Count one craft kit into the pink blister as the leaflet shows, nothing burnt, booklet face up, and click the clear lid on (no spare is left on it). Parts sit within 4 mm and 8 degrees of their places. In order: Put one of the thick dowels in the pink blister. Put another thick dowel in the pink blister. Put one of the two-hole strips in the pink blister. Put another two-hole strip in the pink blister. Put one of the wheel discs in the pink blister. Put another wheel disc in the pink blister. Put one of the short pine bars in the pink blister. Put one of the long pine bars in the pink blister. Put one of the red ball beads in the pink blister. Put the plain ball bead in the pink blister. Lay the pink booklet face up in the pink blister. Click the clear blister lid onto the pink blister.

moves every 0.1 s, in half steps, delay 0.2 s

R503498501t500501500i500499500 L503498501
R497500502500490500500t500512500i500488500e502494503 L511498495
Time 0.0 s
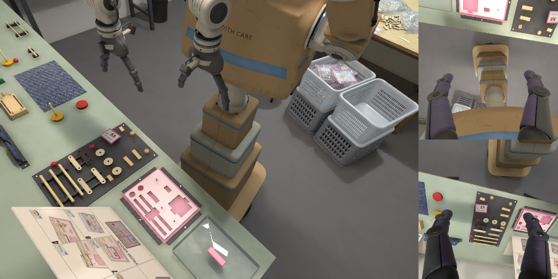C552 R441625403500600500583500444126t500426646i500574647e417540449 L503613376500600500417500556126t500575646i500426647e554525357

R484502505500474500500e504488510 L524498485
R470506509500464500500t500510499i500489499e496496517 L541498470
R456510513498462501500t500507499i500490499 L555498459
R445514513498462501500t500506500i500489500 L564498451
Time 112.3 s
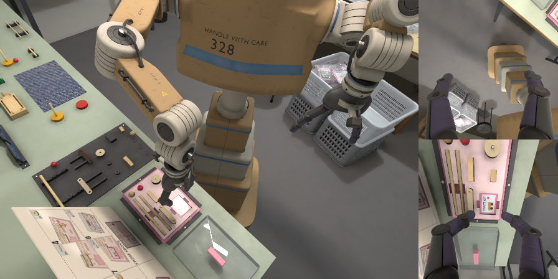C552 R488667327500600500570500571047t500468646i500532647e457576366 L579613345500600500402500519126t500575646i500426647e629527363

B501501525
B502502539
B503503552
B503503561
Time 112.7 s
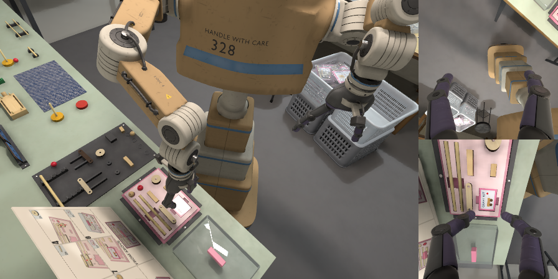C552 R494667324500600500566500575047t500468646i500532647e462576360 L583613348500600500401500514126t500575646i500426647e634527369

B503503568
B504504572
B504504571
B503503569
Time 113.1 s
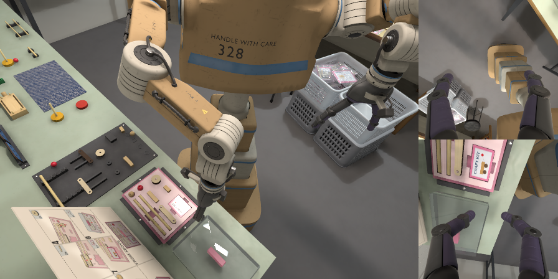C552 R516667316500600500551500586047t500468646i500532647e479576345 L599613356500600500400500495126t500575646i500426647e645527388

B503503561
B503503551
B502502539
B501501525
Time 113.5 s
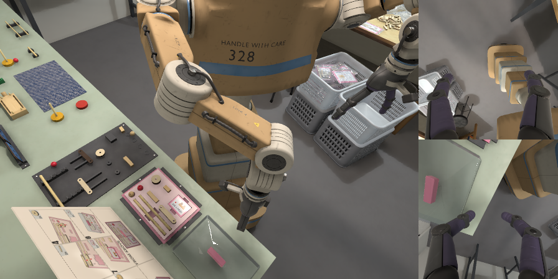C552 R540667313500600500533500594047t500468646i500532647e496576334 L614613368500600500403500476126t500575646i500426647e653527407

hold
hold
hold
hold
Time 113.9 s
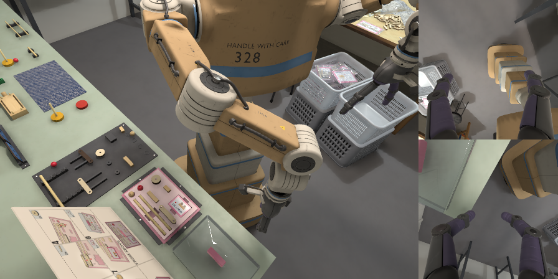C552 R547667313500600500528500596047t500468646i500532647e501576332 L618613373500600500405500470126t500575646i500426647e654527412

hold
R488496493500504500500t500506500i500495500
R473496482500508500500e486492497
R456498469500516500500t500506500i500495500e477488494
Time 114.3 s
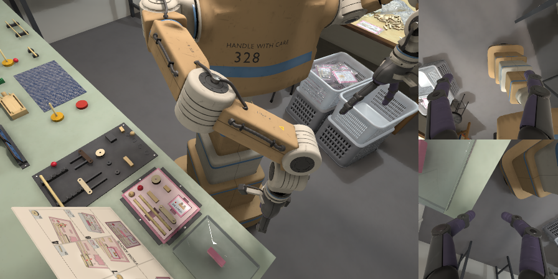C552 R547667313500600500528500596047t500468646i500532647e500576332 L618613373500600500405500470126t500575646i500426647e654527412

R444496460500522500500t500506500i500495500
R435496451500526500500i500495500
R432498447500526500500t500503499i500496499
R428498446500526500500t500507498i500491498
